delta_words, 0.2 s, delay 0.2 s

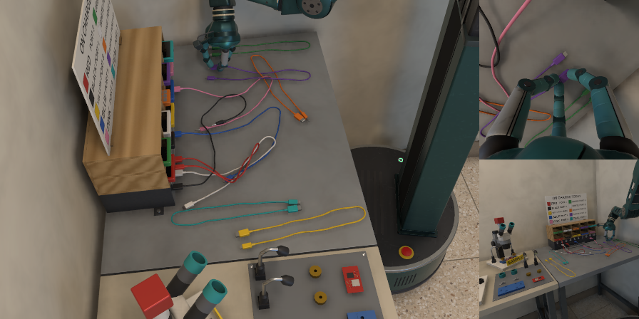R -122 1021 1165, -18 98 2, -23 -7 97, 13, tips 0 -9 153, 21 12 156, -9 5 154. Base. Camera 1058, -5 78 62, 100 6 0

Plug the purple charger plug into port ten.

R left 1 up 10 near 2 tipaway 1 tipleft 2 close 13t500508497i494496499m507496497
